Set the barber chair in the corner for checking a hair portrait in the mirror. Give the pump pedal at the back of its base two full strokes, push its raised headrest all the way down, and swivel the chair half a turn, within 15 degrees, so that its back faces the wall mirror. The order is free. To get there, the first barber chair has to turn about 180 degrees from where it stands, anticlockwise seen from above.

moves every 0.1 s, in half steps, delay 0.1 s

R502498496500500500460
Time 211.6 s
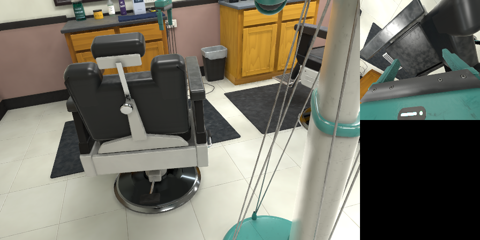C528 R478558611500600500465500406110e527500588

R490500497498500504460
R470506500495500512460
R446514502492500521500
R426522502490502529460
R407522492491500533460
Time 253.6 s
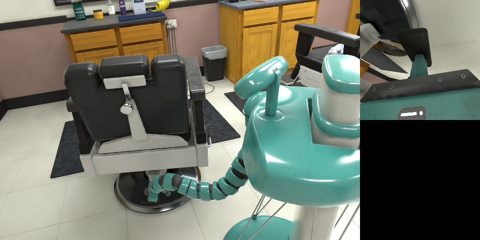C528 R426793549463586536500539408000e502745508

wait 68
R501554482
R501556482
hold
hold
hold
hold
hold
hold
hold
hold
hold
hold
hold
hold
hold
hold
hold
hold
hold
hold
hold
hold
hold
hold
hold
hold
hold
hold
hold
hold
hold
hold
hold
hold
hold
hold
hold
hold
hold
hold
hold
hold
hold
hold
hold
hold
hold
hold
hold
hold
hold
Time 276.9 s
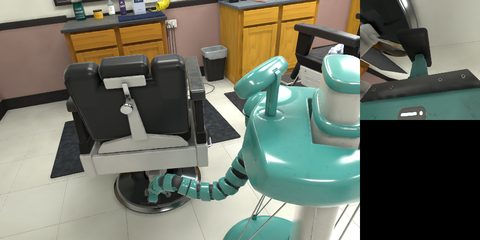C528 R426794548463586536500539408000e502745508

hold
hold
hold
hold
hold
hold
hold
hold
hold
hold
hold
hold
hold
hold
hold
hold
hold
hold
hold
hold
hold
hold
hold
hold
hold
hold
hold
hold
hold
hold
hold
hold
hold
hold
hold
hold
hold
hold
hold
hold
hold
hold
hold
hold
hold
hold
hold
hold
hold
hold
hold
hold
hold
hold
R501554482
R501556482
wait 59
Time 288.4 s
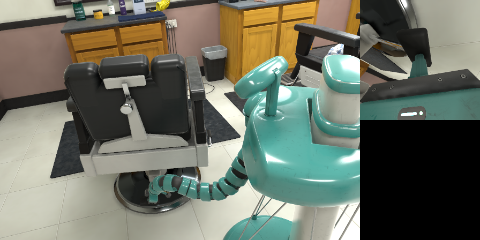C528 R426794548463586536500539408000e502746508

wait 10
R501532488
R501512494
R502490498
R500474502
R500474504
R500490502
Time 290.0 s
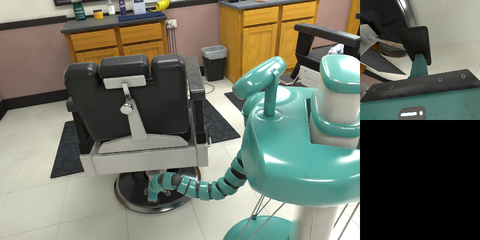C528 R426791548464588533501535406000e501743509

R500506496
R500516494
R501522492
R501524492
R501518494
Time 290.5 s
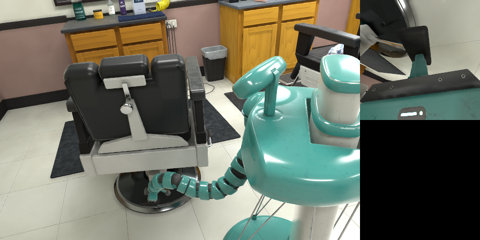C528 R426794547464588532501535406000e502745509

hold
hold
hold
R501518494
R501536490
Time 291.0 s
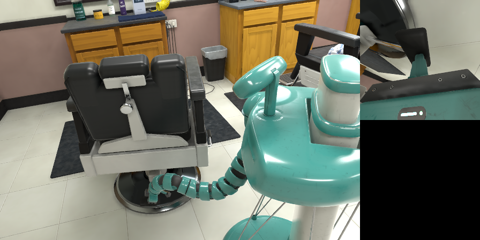C528 R426796547464588532501535406000e502745509

R501564486
R501584486
R503598488
R503598492
R504586498
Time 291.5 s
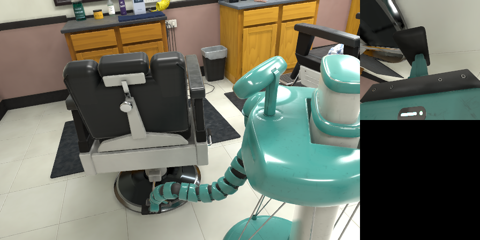C528 R426816544463587533501536407000e503751509

R506568500
R506540501
hold
R502510502
hold
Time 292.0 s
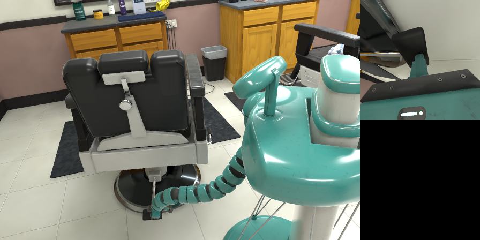C528 R426824544464587532501535406000e502753511

hold
R502518504
R502526504
R502504502
R502472502
R502444502
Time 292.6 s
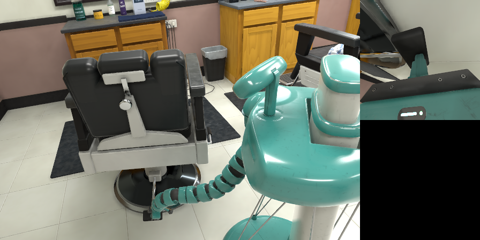C528 R426824544464588532501535406000e502753511

R500428504
R499422508
R497422512e495474490
R497422514
R497424518
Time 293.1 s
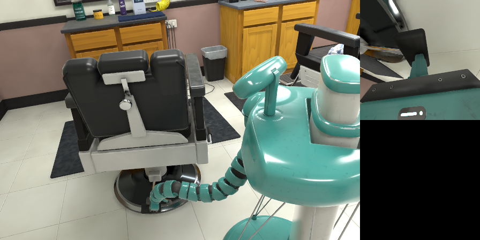C528 R427804545465588531502534406000e502747508

R497438518
R497458514
R496498502
R497536492
R499566486
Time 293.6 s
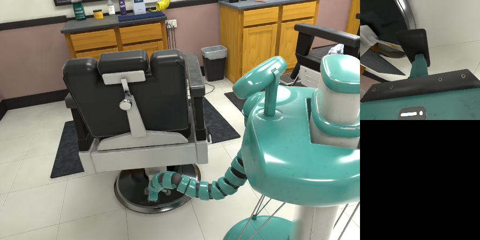C528 R427794547465588532502535406000e501745508

R501582484
R501588488
R503590490
R504588496
R504586500
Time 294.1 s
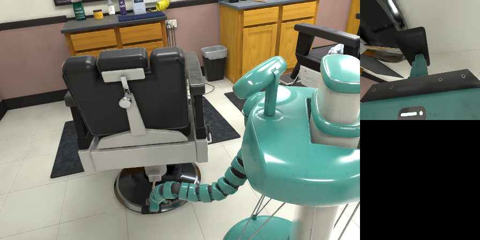C528 R426814544464587532501535406000e503751509

R504572502
R504554504
R504532504
R504514502
R504490500
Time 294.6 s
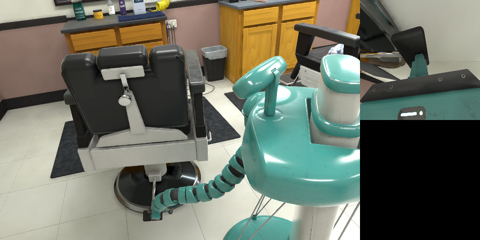C528 R426827544463587532501535406000e501753511

R504468500
R504446500
R500428504
R499422508
R499422512
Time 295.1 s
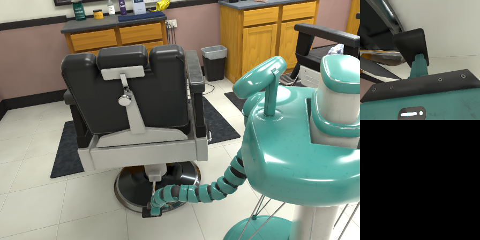C528 R427813544464588532502535406000e503750508

R497422516
R497424518
R498426522
R496430522
R498434520506500501500e490476499
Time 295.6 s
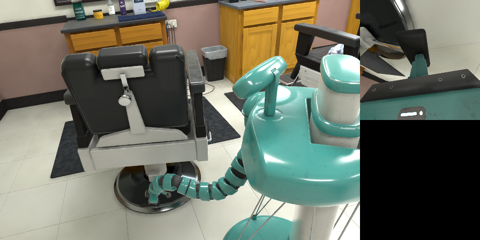C528 R427792548465588531502534406000e501743509

R499434518510498503500e493480493
R503422516512498503500
R503416514516498503500
R501416514518500503500
R501424514518500503500
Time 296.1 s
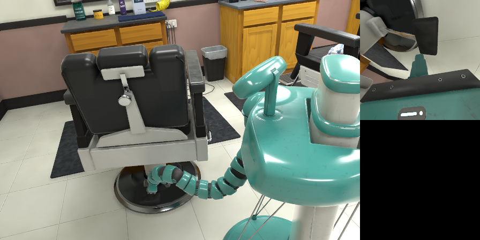C528 R427773552462584540502544410000e500738507

R503444512514502503500
R501460510510502503500
R500478504506500501500
hold
hold
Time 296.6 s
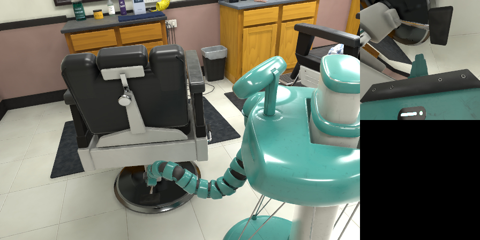C528 R428763554461579547501552414000e499736507

hold
hold
R500498500
R498498502
hold
hold
R500498500
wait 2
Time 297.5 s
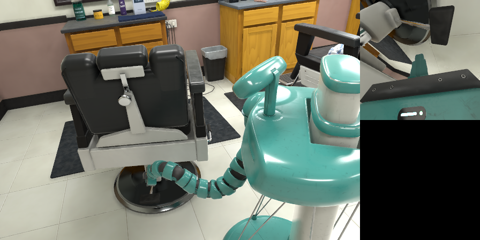C528 R427763555461579547501552414000e499736507

R500494500
R500480498e500482498
R502462498e500464498
R502450498e498452498
R500452500e498454500
R500458500e498458500
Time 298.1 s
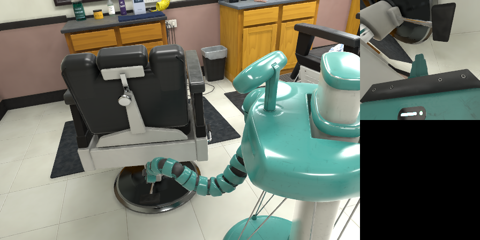C528 R427756555461579547501552414000e499729507

R500470500e500468500
hold
hold
hold
hold
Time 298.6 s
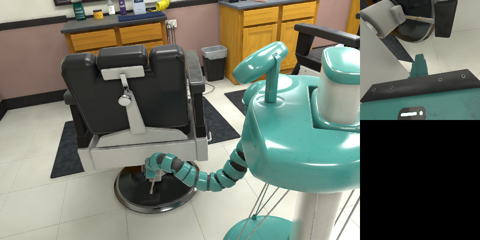C528 R427751555461579547501552414000e499723506

hold
R510480501508502501500
R519462506518502503500
R529446512528504502500
R538440517534506501500
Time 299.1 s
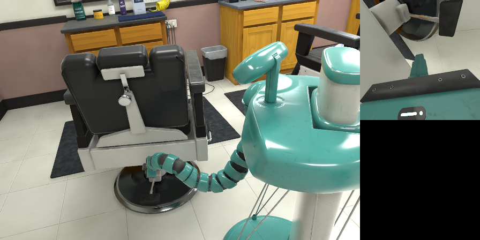C528 R431744556461573556499561421000e501724505

R546438518536506503500
R552442522538506503500
R556452525538506503500
R562462525536508501500
R566476523532508499500
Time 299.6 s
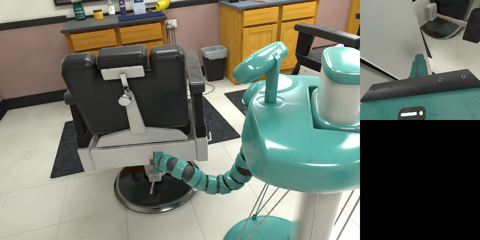C528 R444730562463550578494583444000e512730505

R566488519528506500500
R564498517522506498500
R558496517518506499500
R553500516514506499500e546522500
R552498518512504499500e541522489
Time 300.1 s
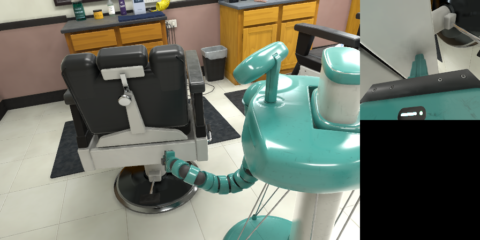C528 R460729567467534588492592461000e527737508

R554500520512506499500e544520494
R556500523514506499500e549520512
R565498531516508499500
R576498544518510497500
R589498557518512497500
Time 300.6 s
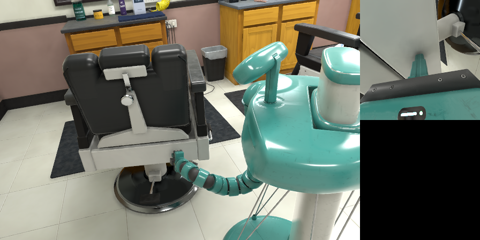C528 R473729571469524592493596473000e540742510

R594498565520514496500
R592498571520516496500
R584500569518514497500
R578500568518510497500
R572500566516508497500e562510521
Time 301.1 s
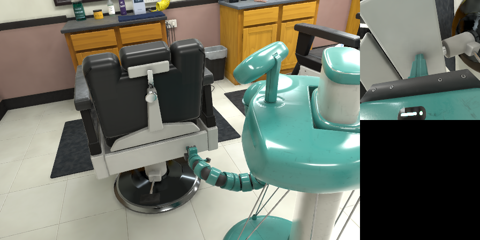C528 R495729587478509597494599489000e559746520

R568500571514508499500e553508516
R566500573514506499500
R565500579512506499500
R559500581510504499500
R553500586510502499500
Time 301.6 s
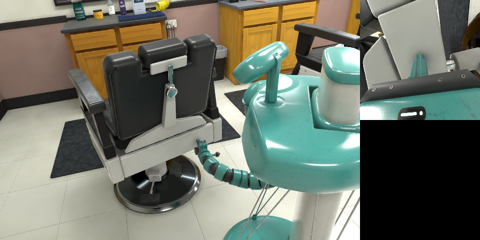C528 R510729605482498598495600501000e572747524

R549498588510500499500
R544498591508498501500
R540498591508496501500
R535498589506494501500
R531498588506492500500
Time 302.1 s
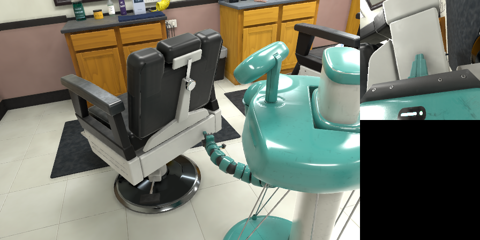C528 R521729627479491597495600508000e579747532

R527498588504490500500e512496547
R526498590504488500500
R520498593502488500500
R516498595502488500500
R510496596500486500500
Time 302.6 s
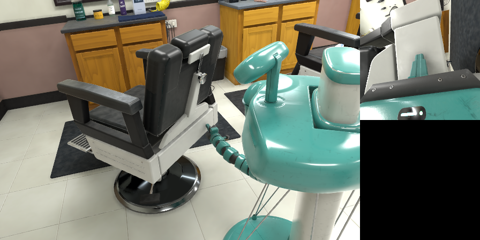C528 R527729650470488594494599511000e581745546

R506496596498486498500
R502496594498486496500
R500496592496486496500
R493498591494486497500
R485498592494486497500
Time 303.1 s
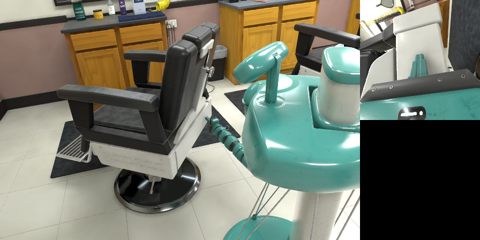C528 R528729674458491590495600508000e577740565

R478496592494486497500
R471496591492486497500
R473498589490488495500
R477500586490492495500
R481500584486498495500
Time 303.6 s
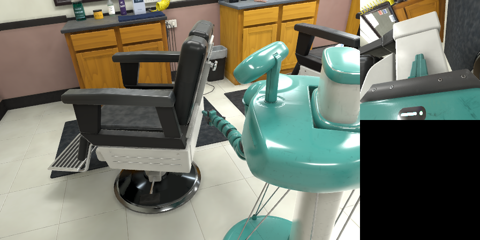C528 R522729698447497585498600502000e567728588

R482500578484500497500
R475498562484500497500e458424572
R474498548484500495500e465426561
R472494530486498495500e470434547
R469494519490496497500
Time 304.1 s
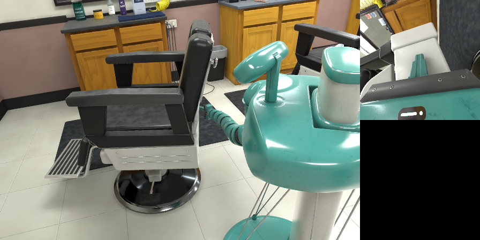C528 R518730713447510584500599489000e558710605

R476494506
hold
R487494493
R487494493500498500500
hold
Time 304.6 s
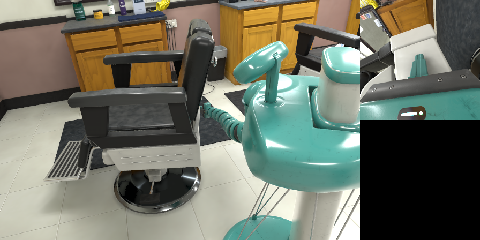C528 R516729715447512584501599486000e557706607

hold
R500510478502498500500
R513524461
R525540442504500500500
R533542435504500498500
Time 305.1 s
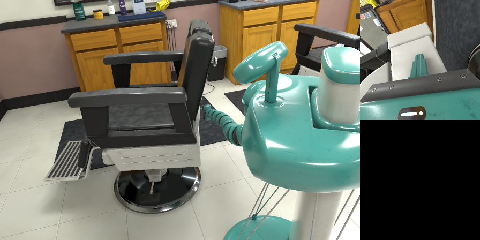C528 R519734708447512584502599487000e559714600

R532550425502500496500
R527556419500500494500
R521564414498500494500
R511564409498500494500
R502562407498500494500
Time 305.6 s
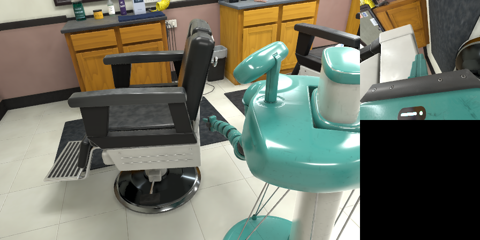C528 R525749688448516584507599486000e572731580

R494564404496498496500
R490562404496498496500
R482560401496496496500
R480560401496496496500
R474556402496494496500
